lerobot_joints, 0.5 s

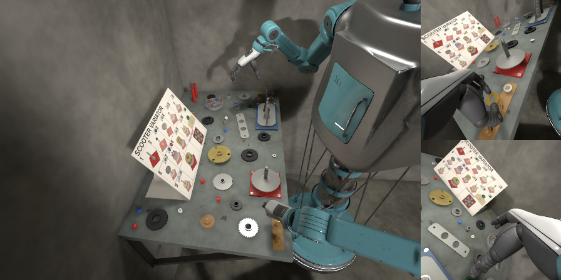R joints -6 36 29 138 44 -98 13, 342 -387 237, 0 0 -100, 100 -5 0, 96, tips 15 -12 123, 21 106 124, 4 106 125. L joints 16 55 -42 105 73 -45 -19, 364 219 49, -15 -14 -98, -68 74 0, 15, tips 17 -25 107, 17 -67 108, 6 -44 64. Torso joints 429. Base. Camera 538 545 757, 2 -73 -69, -99 9 -12
{"right_j1.pos": -6.5, "right_j2.pos": 36.0, "right_j3.pos": 28.7, "right_j4.pos": 138.5, "right_j5.pos": 43.5, "right_j6.pos": -97.7, "right_j7.pos": 12.7, "right_grip.pos": 100, "right_thumb_x.pos": 15.0, "right_thumb_y.pos": -12.0, "right_thumb_z.pos": 123.1, "right_index_x.pos": 21.2, "right_index_y.pos": 105.6, "right_index_z.pos": 124.3, "right_middle_x.pos": 4.0, "right_middle_y.pos": 106.3, "right_middle_z.pos": 125.3, "left_j1.pos": 16.5, "left_j2.pos": 54.5, "left_j3.pos": -41.7, "left_j4.pos": 104.7, "left_j5.pos": 72.7, "left_j6.pos": -45.4, "left_j7.pos": -18.6, "left_grip.pos": 16, "left_thumb_x.pos": 17.4, "left_thumb_y.pos": -25.2, "left_thumb_z.pos": 106.7, "left_index_x.pos": 17.4, "left_index_y.pos": -66.8, "left_index_z.pos": 108.2, "left_middle_x.pos": 6.4, "left_middle_y.pos": -43.9, "left_middle_z.pos": 64.2, "t1.pos": 429.4, "forward.pos": 0.0, "left.pos": 0.0, "turn_left.pos": 0.0}

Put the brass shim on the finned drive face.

{"right_j1.pos": -6.5, "right_j2.pos": 36.0, "right_j3.pos": 28.7, "right_j4.pos": 138.5, "right_j5.pos": 43.6, "right_j6.pos": -97.7, "right_j7.pos": 12.7, "right_grip.pos": 100, "right_thumb_x.pos": 15.0, "right_thumb_y.pos": -12.0, "right_thumb_z.pos": 123.1, "right_index_x.pos": 21.2, "right_index_y.pos": 105.6, "right_index_z.pos": 124.3, "right_middle_x.pos": 4.0, "right_middle_y.pos": 106.3, "right_middle_z.pos": 125.3, "left_j1.pos": 20.0, "left_j2.pos": 47.6, "left_j3.pos": -41.5, "left_j4.pos": 121.1, "left_j5.pos": 49.9, "left_j6.pos": -58.3, "left_j7.pos": 14.6, "left_grip.pos": 0, "left_thumb_x.pos": 16.9, "left_thumb_y.pos": -27.6, "left_thumb_z.pos": 105.0, "left_index_x.pos": 18.2, "left_index_y.pos": -61.5, "left_index_z.pos": 106.1, "left_middle_x.pos": 6.4, "left_middle_y.pos": -44.9, "left_middle_z.pos": 62.8, "t1.pos": 429.4, "forward.pos": 0.0, "left.pos": 0.2, "turn_left.pos": 0.0}
